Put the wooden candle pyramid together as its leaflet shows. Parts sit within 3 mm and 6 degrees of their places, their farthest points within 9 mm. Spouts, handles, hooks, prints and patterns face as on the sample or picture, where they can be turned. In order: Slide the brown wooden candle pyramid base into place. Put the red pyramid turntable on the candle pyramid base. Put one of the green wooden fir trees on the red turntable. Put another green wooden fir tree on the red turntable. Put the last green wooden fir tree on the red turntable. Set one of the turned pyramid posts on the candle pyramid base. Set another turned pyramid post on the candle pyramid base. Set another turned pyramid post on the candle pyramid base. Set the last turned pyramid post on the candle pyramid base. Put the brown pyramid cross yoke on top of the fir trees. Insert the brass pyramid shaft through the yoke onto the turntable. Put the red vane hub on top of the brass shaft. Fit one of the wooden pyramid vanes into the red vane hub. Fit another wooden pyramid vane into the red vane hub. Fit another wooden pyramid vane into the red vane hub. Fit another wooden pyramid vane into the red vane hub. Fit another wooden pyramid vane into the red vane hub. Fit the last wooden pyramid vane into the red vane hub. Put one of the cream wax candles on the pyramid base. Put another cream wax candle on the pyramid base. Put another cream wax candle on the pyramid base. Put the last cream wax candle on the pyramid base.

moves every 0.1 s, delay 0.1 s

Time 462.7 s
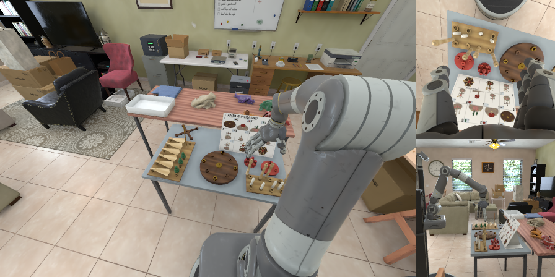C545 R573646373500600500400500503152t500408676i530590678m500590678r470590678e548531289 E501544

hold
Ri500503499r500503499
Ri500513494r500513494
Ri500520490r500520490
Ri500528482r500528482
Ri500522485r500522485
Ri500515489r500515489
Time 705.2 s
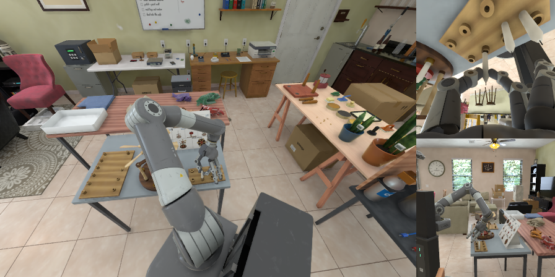C545 R491691373473587460583500445007t500484675i530607671m500514678r470607670e448574348 E439544

R499491501500499500500
R497481503500498500500
R491470510500494500500i500500499
R483464519499491499500
R475469529499489499500i500499500r500499500
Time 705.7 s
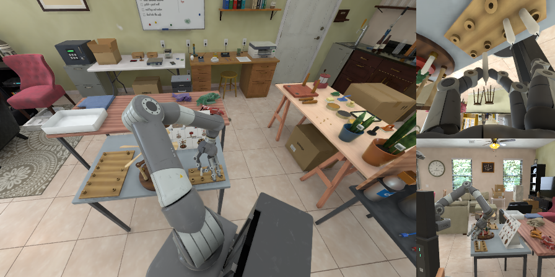C545 R489681376476588458587500450007t500484675i530603673m500514678r470600675e447567343 E439544

R469478535499488499500i500495502
R465487539499488499500
R463494541499488499500i500494503r500497501
R463499541500488500500i500495502
R463502540500489500500e496526516
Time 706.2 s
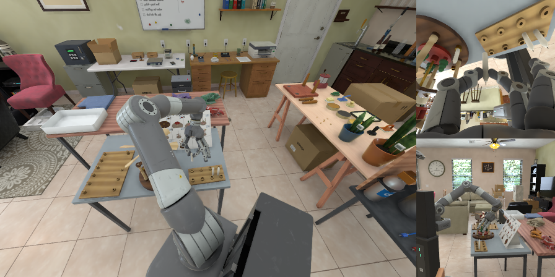C545 R473672394488587453595497469007t500484675i530598675m500514678r470598675e445570344 E439544

R464504540500489500500r500498501
R464505539500489500500
R467504536500490500500
R471504532501491500500
R474504527501492500500
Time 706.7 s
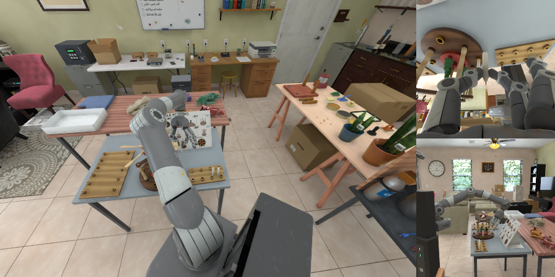C545 R452673417501587451600495492007t500484675i530594676m500514678r470595676e447590357 E439544

R477504523500494500500
R479504520500496500500
R481506512
R481508502
R481509494
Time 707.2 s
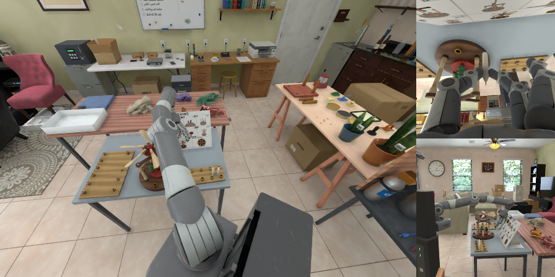C545 R440676427506587451600493501007t500484675i530594676m500514678r470595676e453606364 E439544

R481509491
R481510489501500501500
R481510489
R481509489
R482510489
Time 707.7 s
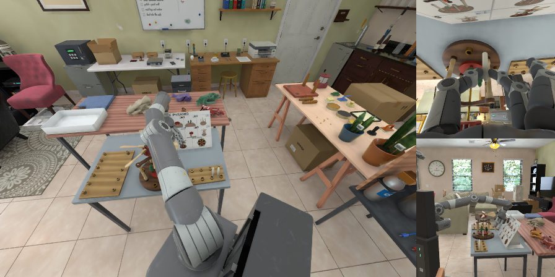C545 R430681422505587452600495501007t500484675i530594676m500514678r470595676e445604359 E439544

R482510488
R482510488
R484508490
R487507492
R492504496
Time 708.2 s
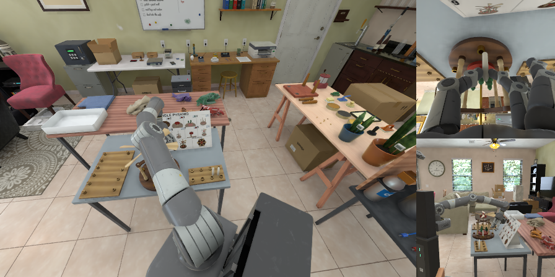C545 R420686416505587452600494501007t500484675i530594676m500514678r470595676e438604355 E439544

hold
hold
hold
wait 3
R501502499
R501505498
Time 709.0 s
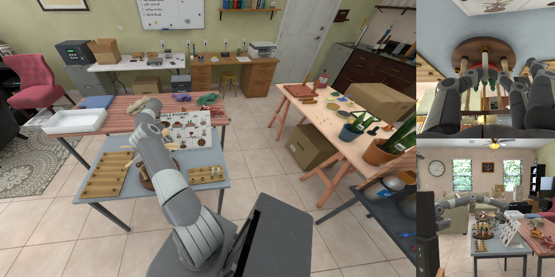C545 R419687415505587452600495501007t500484675i530594676m500514678r470595676e438604355 E439544

R500507498
R500508500
hold
hold
R500501499
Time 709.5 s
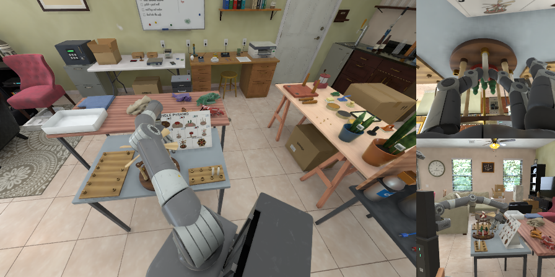C545 R419690415505587452600495501007t500484675i530594676m500514678r470595676e437605355 E439544

hold
hold
R500505500
R500510500
R500512500
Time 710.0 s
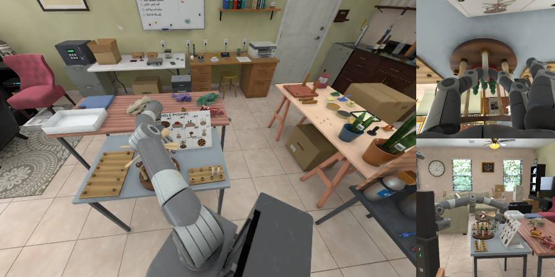C545 R419691415505587452600495501007t500484675i530594676m500514678r470595676e437605355 E439544

R500513500
hold
R500507499
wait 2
R500503499t500512495m500480491
R500501499t500500501m500499500
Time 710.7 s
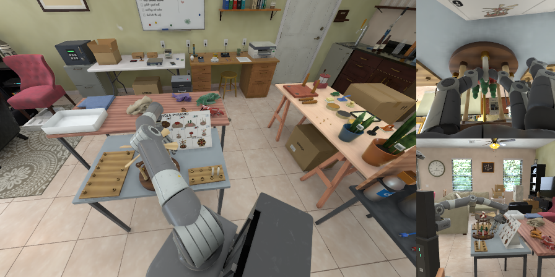C545 R419693415505588452600495501007t500484675i530594676m500514678r470595676e437607356 E439544

R500501499t500499500m500501500
Rt500497500m500502500
Rt500496499m500503499
Rm500503500
R500500500t500497500
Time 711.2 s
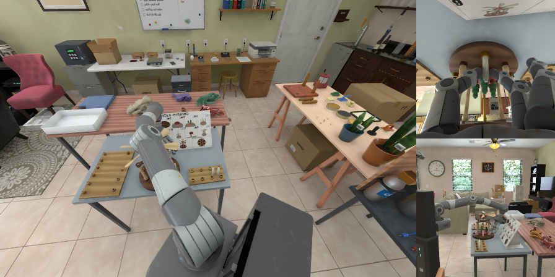C545 R419694415505587452600495501014t500480675i530594676m500518678r470595676e437607355 E439544

R500498500i500513494m500503500r500512494
R501493502t500498501i500517491m500502500r500517491
R501486504i500520488r500517490
R501482505t500498501i500516489r500515490
R500481506i500514490r500513490
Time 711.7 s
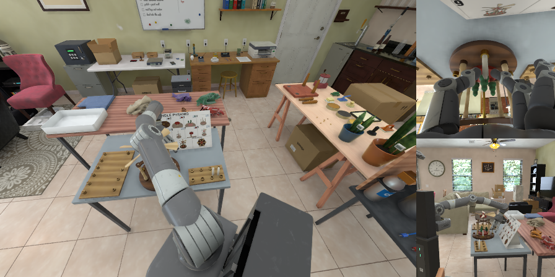C545 R419690416505587452600495501020t500478675i530609668m500521678r470609669e438606356 E439544

R499480508i500509493r500511491
R500481509i500505495
R503484509
R509487508t500498500i500502498m500502500r500505496
R521491507500497500500
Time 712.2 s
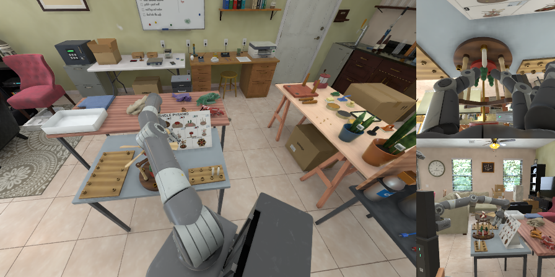C545 R420680420505588452600494501021t500477676i530623658m500521678r470621660e443607359 E439544

R533494506500493500500r500503497
R542495505499487501500r500501499
R547496504499483501500e503485497
R550496503500481500500e499482495
R550496501500480500500
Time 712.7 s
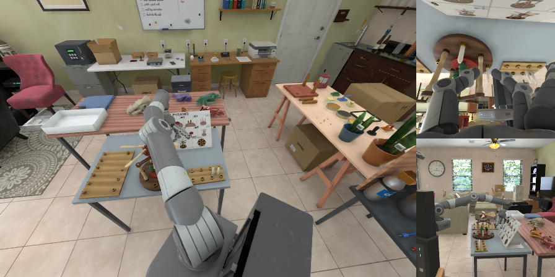C545 R442676423514587453597496522024t500475676i530625657m500523678r470625657e446598359 E439544

R550496497500480500500
R550497493500480500500
R548496486500479500500
R547496481500479500500
R544496475500480500500
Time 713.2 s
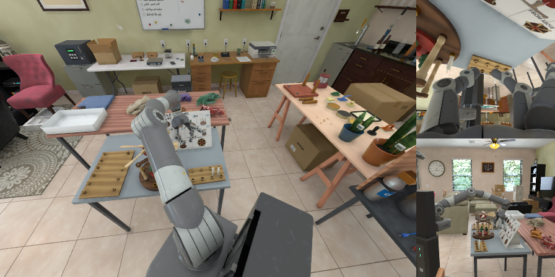C545 R467675420528588460584498554025t500475676i530625657m500523678r470625657e446585353 E439544

R542496471500480499500
R538496466500480499500
R535496462500480499500
R533497459499480499500
R530499457499480500500
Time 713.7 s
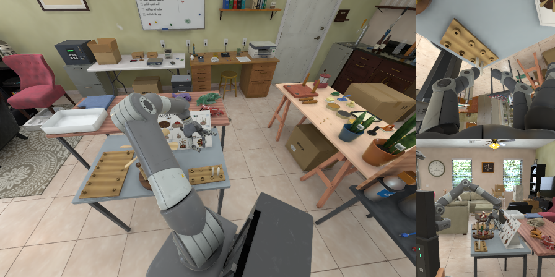C545 R492673402541588475554499584025t500475676i530625657m500523678r470625657e446559334 E439544

R528504458499481500500
R526511462500482499500
R519520472500486499500
R512525482499492500500
R506523491499496500500
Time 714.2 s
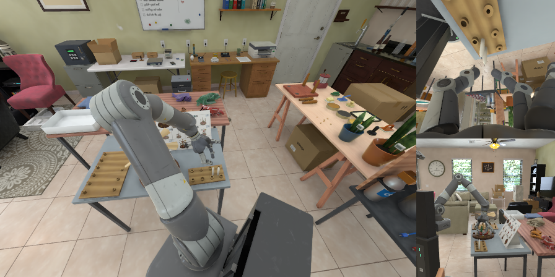C545 R504677384547588488526499597025t500475676i530625657m500523678r470625657e449549324 E439544

R502517497
R500509499
hold
hold
hold
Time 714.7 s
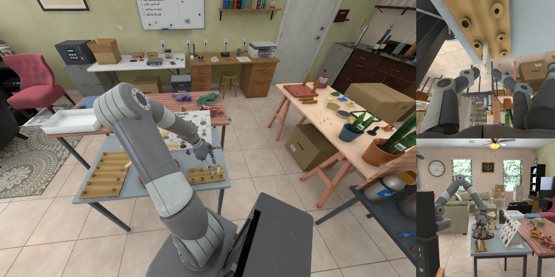C545 R506685381547587489523500597025t500475676i530625657m500523678r470625657e448552327 E439544

hold
R499507500
R499514500
R500517501
R501517501t500504500m500496500
R500515500t500505500m500495500
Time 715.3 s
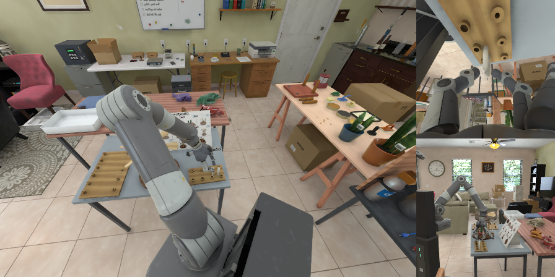C545 R506690381547587489523500597025t500475676i530625657m500523678r470625657e446555330 E439544

R499513500
R500507500t500505500m500495500
Rt500505500m500495500
Rt500505500m500495500
R500499499t500501500m500499500
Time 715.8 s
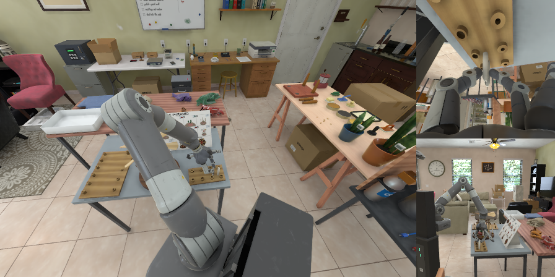C545 R506696381547587489523500597012t500482676i530625657m500516678r470625657e445559333 E439544

R500495500t500508496i500497503m500485493r500497503
R500490500t500517492i500493506m500472486r500493506
R500488500t500524488i500493506m500463479r500493506
R500490500i500492506r500492506
R500494500i500492506r500492506
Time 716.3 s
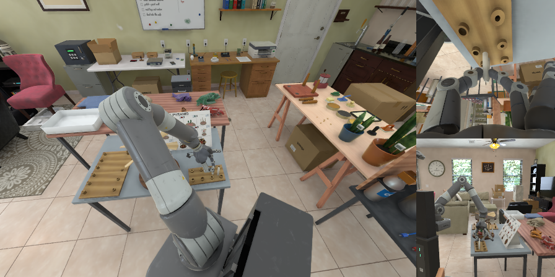C545 R506692381547588489523500597008t500483675i530620661m500514677r470619662e446556331 E439544

Ri500492506r500492506
Ri500492505r500492505
Ri500492505r500492505
R500498500i500492505r500492505
R500491500i500492505r500492505
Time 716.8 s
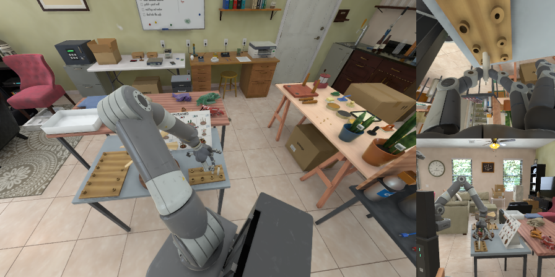C545 R506691381547587489523500597007t500484675i530607670m500514677r470607670e446555330 E439544

R500480500500499500500i500492505r500493504
R500466499500495500500
R500455499500491499500
R500449498500487499500
R499448498500485499500
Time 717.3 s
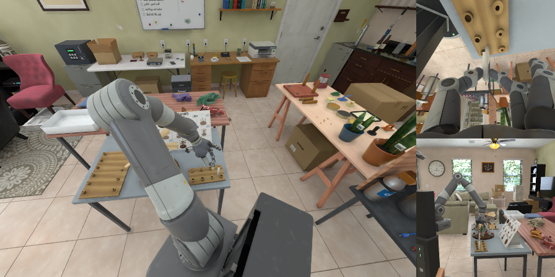C545 R506673381548587494513500599007t500484675i530598676m500514677r470599675e453542315 E439544

R498447498500484499500
R496449498500484499500
R493455496500486499500
R489461495500488499500
R485464494500488499500
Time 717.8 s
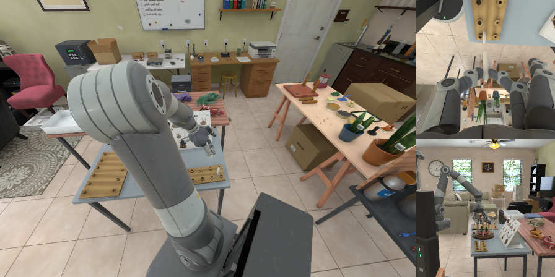C545 R503646380547587510483498599007t500484675i530598676m500514677r470599675e476528291 E439544

R481468491499488499500
R477470489499488499500
R469473487500487499500
R460477484500485500500e535502490
R454483482500484500500
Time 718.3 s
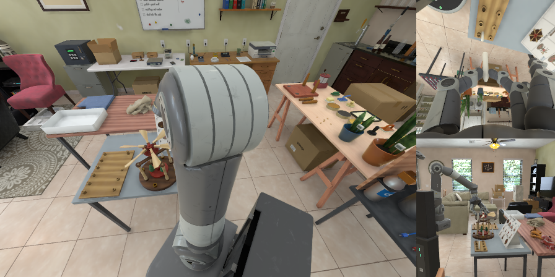C545 R489630374544587522460498591007t500484675i530598676m500514677r470599675e505526282 E439544

R452489480500484499500
R451495480500484499500
R452498480500484500500
R451500480500484501500
R451500480500484501500
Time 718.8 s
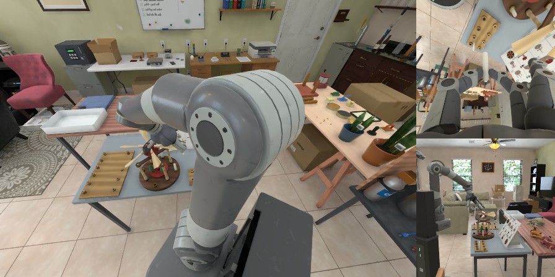C545 R463626364535587535433497574007t500484675i530598676m500514677r470599675e508527281 E439544

R451501480500484501500
R451502480500483501500
R452506480500483501500
R453511481500484501500
R456518482499484501500
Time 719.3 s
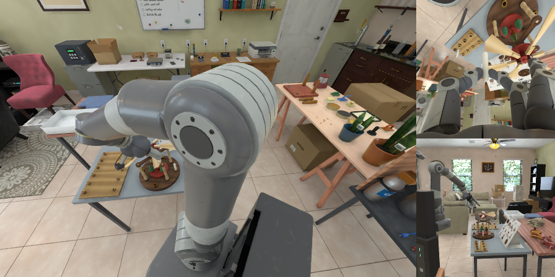C545 R436627353522587545413496550007t500484675i530598676m500514677r470599675e499526282 E439544

R459525483499484501500
R465534486500483501500
R472541489500483501500
R480547492500484502500
R488550495500484502500
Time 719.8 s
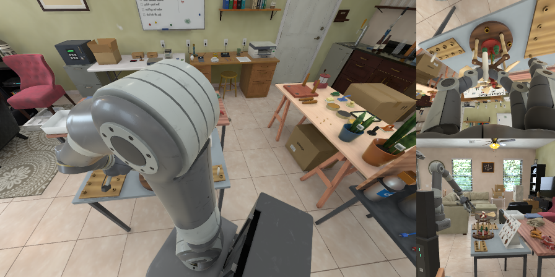C545 R417643346509587549403497524007t500484675i530598676m500514677r470599675e485526281 E439544

R494550497499485502500
R498548499499488502500e464507495
R501541501500493501500
R503531503500497501500
R505524509
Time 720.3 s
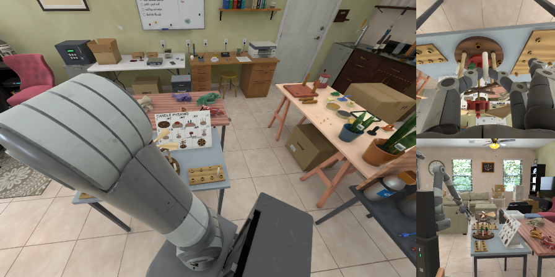C545 R413670345496586550400496501007t500484675i530598676m500514677r470599675e462530278 E439544

R508519513
R508517515e476510497
R507516515e474512495
R506516515500499500500e472514494
R507516516e468517490
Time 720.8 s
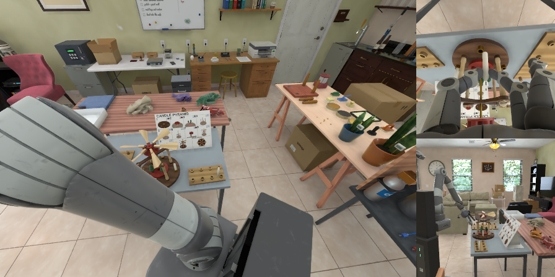C545 R416680351496587550400495500007t500484675i530598676m500514677r470599675e450535277 E439544

R506514514e466520484
R505511511e467523479
R503507507
R501502503
hold
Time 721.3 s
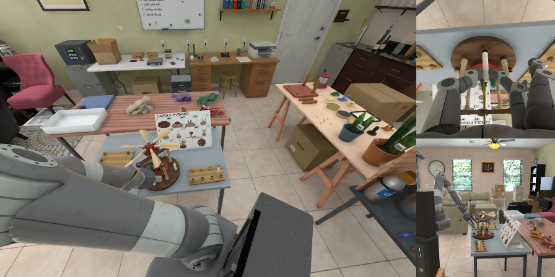C545 R419687358495587549400495500007t500484675i530598676m500514677r470599675e433546269 E439544

hold
hold
hold
hold
R500503500
R500507500
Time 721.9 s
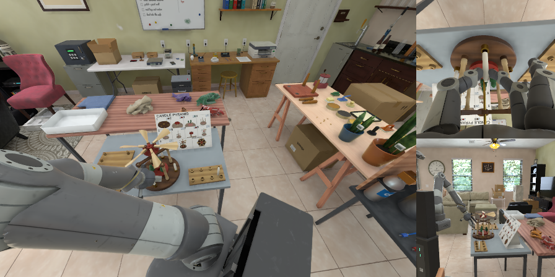C545 R419687358495587550400495500007t500484675i530598676m500514677r470599675e433546268 E439544

R499508500
R499506501e489511493
R500504501e494506497
Re497503499
R500501500e498501499
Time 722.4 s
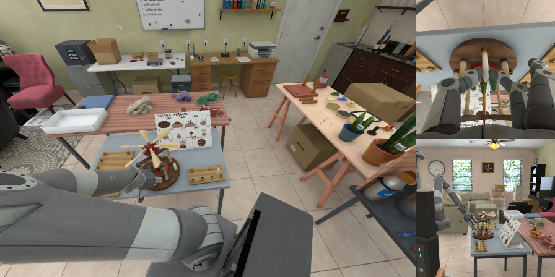C545 R419690358495587550400495500007t500484675i530598676m500514677r470599675e427551264 E439544

Re499501499
Re499501499
Re499501500
Re499501500
Re499501500
Re499501500
R500501500e498502499
R500505500499500500500e492509495
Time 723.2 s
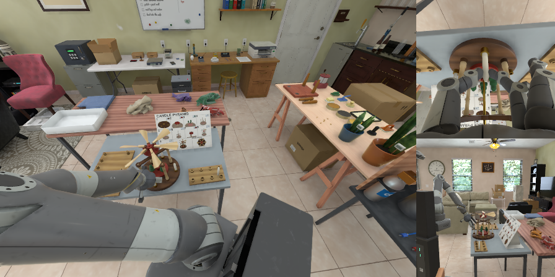C545 R419690358495587550400495500007t500484675i530598676m500514677r470599675e427551264 E439544

R500510500e486516491
R500512500e483519490
R500512500e484519491
R500509500e489513494
Re494507498
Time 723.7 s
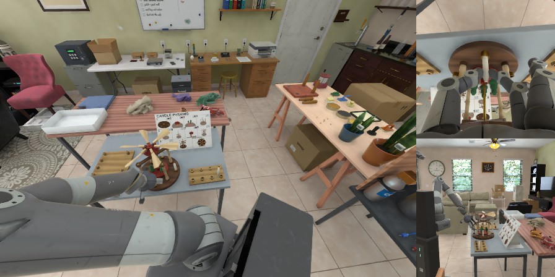C545 R419693358496587549400495500007t500484674i530598676m500514677r470599675e421558261 E439544

hold
hold
R499503500t500517493i500501499m500472487r500499500
R499501500t500506498i500500499m500490497
R500501501t500499500i500500501m500501500r500501500
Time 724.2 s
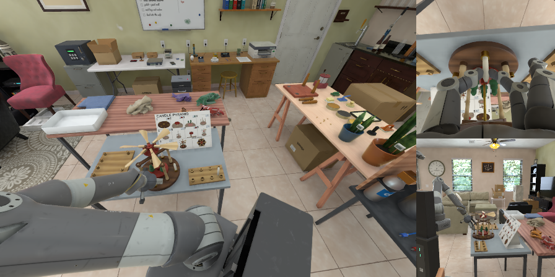C545 R419693358495587549400495500007t500484674i530598676m500514677r470598675e421558261 E439544

Rt500498500i500500501m500502500r500501500
R500501500t500497500i500499501m500502500
Rt500497500m500502500
Ri500498500
Ri500504497
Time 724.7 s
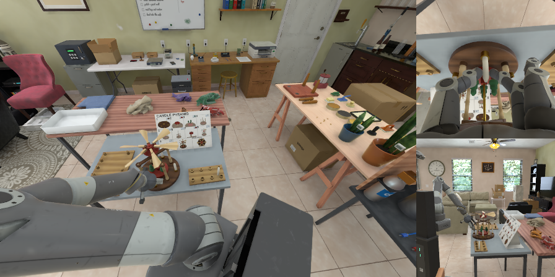C545 R419693358495587549400495500014t500481675i530593679m500518678r470599675e422557261 E439544

Rt500498500i500522487m500502500r500511493
R500499500i500522487m500502500r500514491
R500494497t500498501i500526482m500502500r500515490
R500488493t500498501i500513491r500515489
R500484490i500510492r500512490
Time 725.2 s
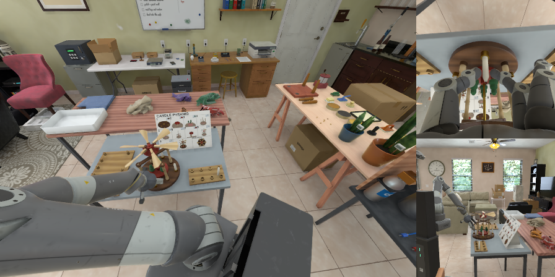C545 R419692357495587549400495500019t500478675i530614666m500520678r470613666e427552262 E439544

R501482489i500508493m500501500r500509493
R501482488t500499500r500505496
R501484487
R502485486i500502498
R501485485t500498500m500501500
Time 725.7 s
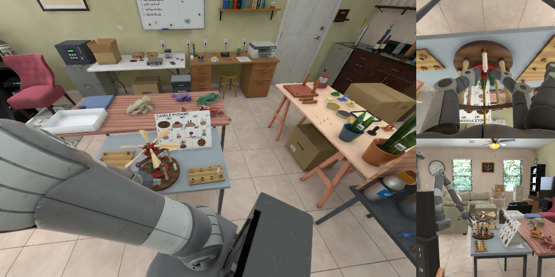C545 R419682350495587549400495500021t500477676i530624658m500521678r470624657e449535274 E439544

R501483486
R501480489500501500500
R501470494501503500500
R500458498501505499500
R501451500501508499500
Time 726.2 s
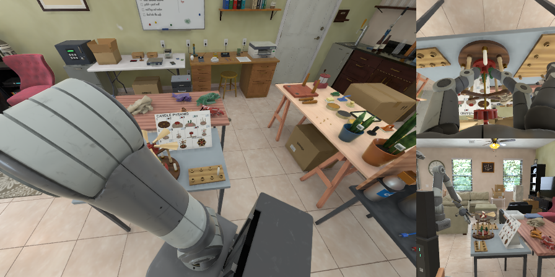C545 R420671345496587550400494501024t500475676i530624657m500522678r470624657e467529278 E439544

R504449501502510499500
R508450504503511499500
R515452507503512499500
R525457511503512498500e539503510
R533464514503512498500e537504509
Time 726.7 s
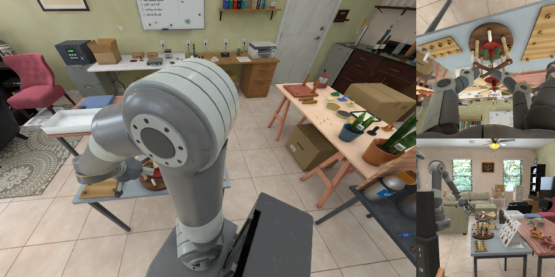C545 R426641346507585553402495521024t500475676i530624657m500522678r470624657e500526284 E439544

R540476517503512498500e533505505
R544486519503512497500
R542495518503511497500e516503492
R538501516503510498500e506500484
R538504515503510498500e500499480
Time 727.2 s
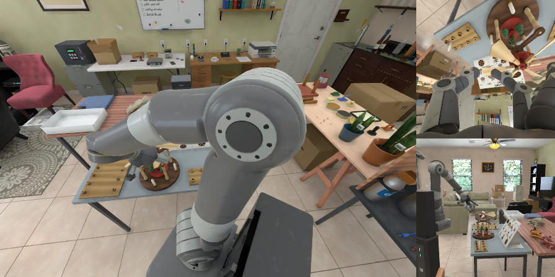C545 R446631354519582553408496539024t500475676i530624657m500522678r470624657e513528284 E439544

R542506517503510497500e498499482
R547509519503511497500e498499488
R548510520503511498500
R548510519502511498500
R548510519502512497500
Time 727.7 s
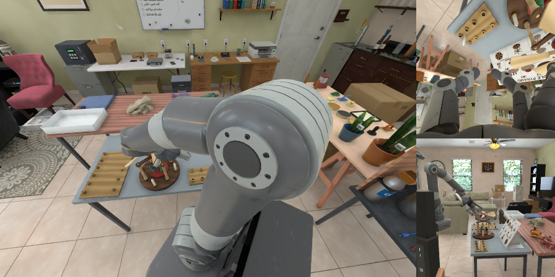C545 R474636365534579551419497558024t500475676i530624657m500522678r470624657e514528276 E439544

R548513519503512497500
R546517518503511497500
R543521517502511497500
R538527516502511497500
R532530514502510497500
